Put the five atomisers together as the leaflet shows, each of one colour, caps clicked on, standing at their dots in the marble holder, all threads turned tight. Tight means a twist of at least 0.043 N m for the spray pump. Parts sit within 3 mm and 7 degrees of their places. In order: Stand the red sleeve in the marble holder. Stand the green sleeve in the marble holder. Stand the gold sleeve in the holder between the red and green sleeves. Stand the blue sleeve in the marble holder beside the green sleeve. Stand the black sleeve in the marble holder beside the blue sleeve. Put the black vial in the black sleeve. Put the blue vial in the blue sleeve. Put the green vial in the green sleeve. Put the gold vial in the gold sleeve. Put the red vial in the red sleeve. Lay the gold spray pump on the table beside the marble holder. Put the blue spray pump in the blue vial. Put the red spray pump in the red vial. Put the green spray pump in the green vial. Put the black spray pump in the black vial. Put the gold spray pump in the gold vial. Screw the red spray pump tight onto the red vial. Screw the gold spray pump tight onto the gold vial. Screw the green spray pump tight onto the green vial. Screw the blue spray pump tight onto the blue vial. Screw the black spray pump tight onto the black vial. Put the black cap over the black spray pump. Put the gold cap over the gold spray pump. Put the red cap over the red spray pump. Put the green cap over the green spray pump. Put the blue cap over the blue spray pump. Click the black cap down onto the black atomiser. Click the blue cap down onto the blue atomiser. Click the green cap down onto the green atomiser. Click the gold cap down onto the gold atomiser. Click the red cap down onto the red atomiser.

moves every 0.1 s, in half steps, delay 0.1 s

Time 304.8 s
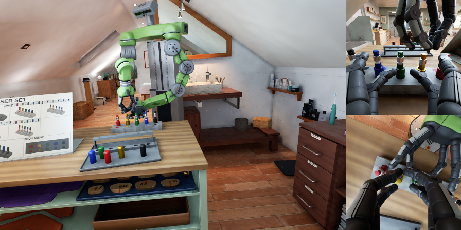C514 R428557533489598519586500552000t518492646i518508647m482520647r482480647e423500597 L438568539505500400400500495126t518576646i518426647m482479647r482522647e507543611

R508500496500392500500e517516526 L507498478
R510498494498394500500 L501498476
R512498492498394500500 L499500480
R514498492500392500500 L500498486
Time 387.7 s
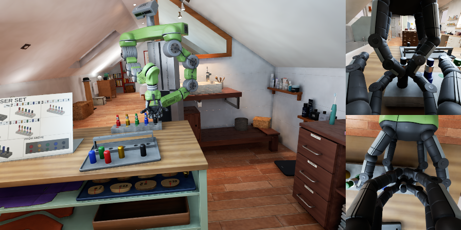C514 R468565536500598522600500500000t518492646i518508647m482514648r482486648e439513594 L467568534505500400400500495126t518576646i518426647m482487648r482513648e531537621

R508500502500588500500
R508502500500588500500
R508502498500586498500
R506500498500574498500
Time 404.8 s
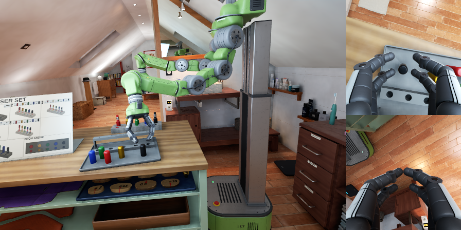C514 R443545629502599510409497542000t518492646i518508647m482520647r482480647e517499618 L463568433513591461405500469034t518525647i518475647m482476646r482524647e524522492

hold
hold
L504514502500498502500e496516500
L504530502
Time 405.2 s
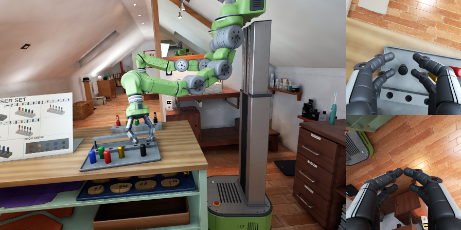C514 R443545629502599510410497542000t518492646i518508647m482520647r482480647e517499618 L463569433512591461405500469034t518525647i518475647m482476646r482524647e524524492

L502530502
L500520502
L502514504
hold
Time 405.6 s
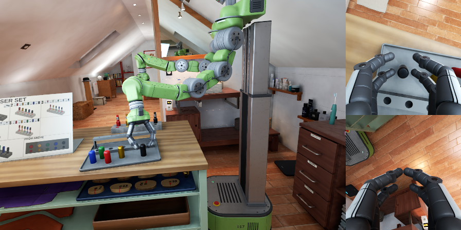C514 R443545629502599510409497542000t518492646i518508647m482520647r482480647e517499618 L463575433513591461405500468034t518525647i518475647m482476646r482524647e524526492

hold
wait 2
Lm500506501r500492500
hold
Lm500507501r500492500
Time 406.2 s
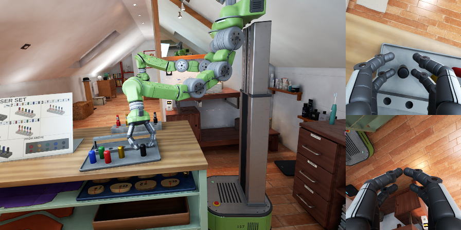C514 R443545629502599510409497542000t518492646i518508647m482520647r482480647e517499618 L463575434512591461405499468034t518525647i518475647m482478647r482522647e525526492

Lm500508499r500491499
Lm500509498r500491498
Lm500510498r500490498
hold
Lr500491497
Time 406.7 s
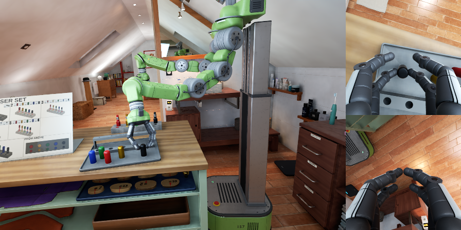C514 R443545629502599510409497542000t518492646i518508647m482520647r482480647e517499618 L463574434512591461405499468034t518525647i518475647m482482648r482517648e525526492

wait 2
L504478500
L504458504
L504446518502506500500
L505444538502512500500
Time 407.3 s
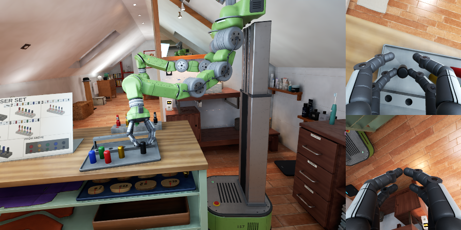C514 R443545629502599510409497542000t518492646i518508647m482520647r482480647e517499618 L463570434512591461405499468034t518525647i518475647m482482648r482516648e524525492

L506446562502518500500
L508454586502522500500
L509460606502526500500
L509464618504528498500
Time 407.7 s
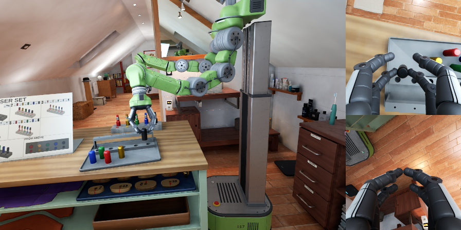C514 R443545629502599510409497542000t518492646i518508647m482520647r482480647e517499618 L464558449506592461401499483034t518525647i518475647m482482648r482516648e530526501

L509468622504532498500
L509468624502534500500
L509470626502534500500
L509472626502534500500
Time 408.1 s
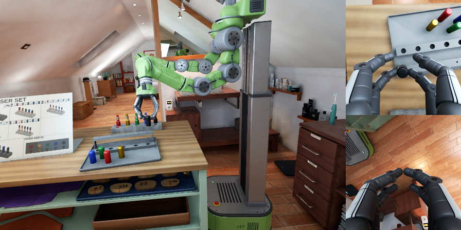C514 R443545629502599510409497542000t518492646i518508647m482520647r482480647e517499618 L465552472497592462400499504034t518525647i518475647m482482648r482516648e536527509

L511472624500534500500
L511472622498532500500
L509476616498530498500
L509480608500526498500
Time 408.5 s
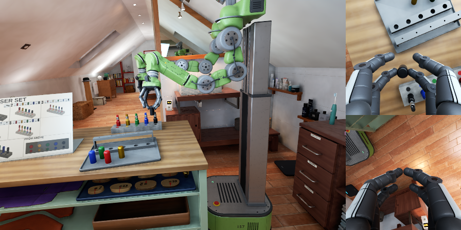C514 R443545629502599510409497542000t518492646i518508647m482520647r482480647e517499618 L467545501486592462405499532034t518525647i518475647m482482648r482516648e544524520

L509486598500522500500
L508492588500520500500
L506502576500516500500
L506512560500514500500
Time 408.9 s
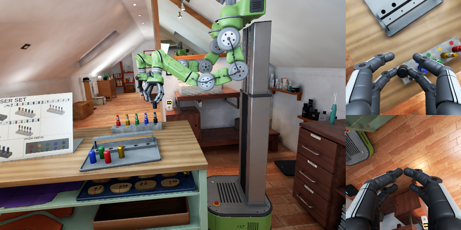C514 R443545629502599510409497542000t518492646i518508647m482520647r482480647e517499618 L468543520481591464411499546034t518525647i518475647m482482648r482516648e546522525

L505524540500510500500
L505530520500506500500
L502522506
hold
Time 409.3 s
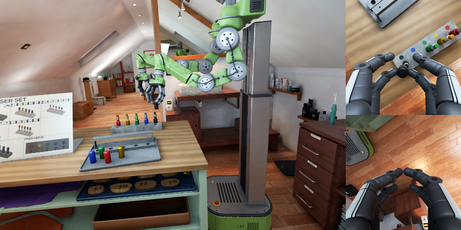C514 R443545629502599510409497542000t518492646i518508647m482520647r482480647e517499618 L469548529478591465415500552034t518525647i518475647m482482648r482516648e547525527

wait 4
L502498498
hold
hold
hold
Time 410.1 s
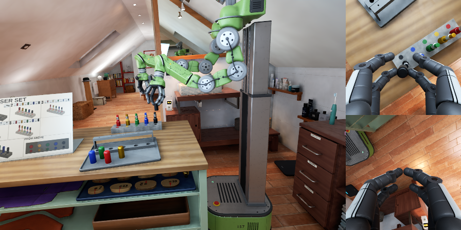C514 R443545629502599510409497542000t518492646i518508647m482520647r482480647e517499618 L469549529478591465415500552034t518525647i518475647m482482648r482516648e548526527

L494500500490500510500
L484502502484500516500
L488504504488500512500
L496506502
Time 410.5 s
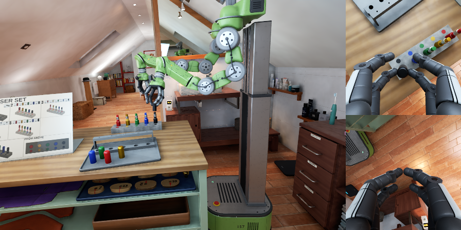C514 R443545629502599510409497542000t518492646i518508647m482520647r482480647e517499618 L466549530471586458415497552034t518525647i518475647m482482648r482516648e548530528

L502508498
L504512498
L502522498
L502532500
